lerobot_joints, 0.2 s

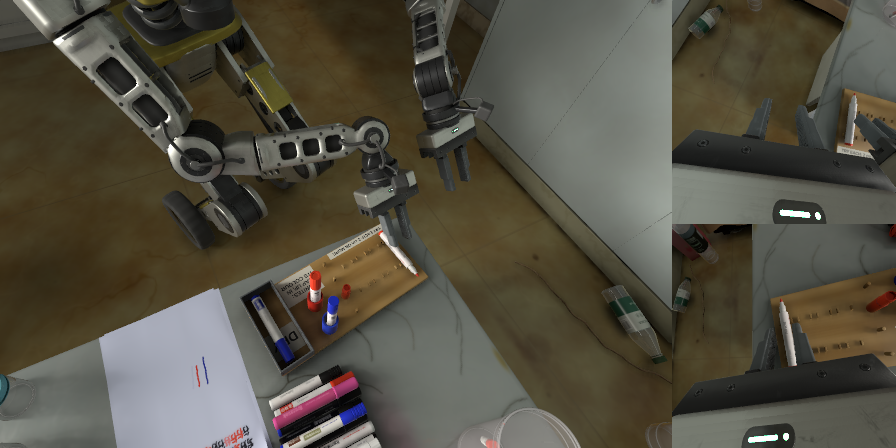R joints 31 -7 -56 71 -15 -79 -111, 511 37 67, 62 -13 -77, -20 -98 0, 24. L joints 37 47 -61 104 25 -57 -130, 520 203 109, 63 -10 -77, -16 -99 0, 34. Torso joints 136. Base. Camera 650 -323 670, -35 41 -85, 71 70 4
{"right_j1.pos": 31.0, "right_j2.pos": -7.1, "right_j3.pos": -56.0, "right_j4.pos": 70.9, "right_j5.pos": -15.0, "right_j6.pos": -78.9, "right_j7.pos": -110.8, "right_grip.pos": 21, "left_j1.pos": 37.3, "left_j2.pos": 47.2, "left_j3.pos": -60.9, "left_j4.pos": 103.7, "left_j5.pos": 25.1, "left_j6.pos": -56.5, "left_j7.pos": -130.0, "left_grip.pos": 31, "t1.pos": 136.1, "forward.pos": 0.0, "left.pos": 0.0, "turn_left.pos": 0.0}

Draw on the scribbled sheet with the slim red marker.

{"right_j1.pos": 32.3, "right_j2.pos": -8.4, "right_j3.pos": -55.8, "right_j4.pos": 62.8, "right_j5.pos": -14.6, "right_j6.pos": -73.2, "right_j7.pos": -109.7, "right_grip.pos": 21, "left_j1.pos": 37.3, "left_j2.pos": 47.2, "left_j3.pos": -60.9, "left_j4.pos": 103.7, "left_j5.pos": 25.1, "left_j6.pos": -56.5, "left_j7.pos": -130.0, "left_grip.pos": 31, "t1.pos": 136.2, "forward.pos": 0.1, "left.pos": -0.1, "turn_left.pos": 0.0}
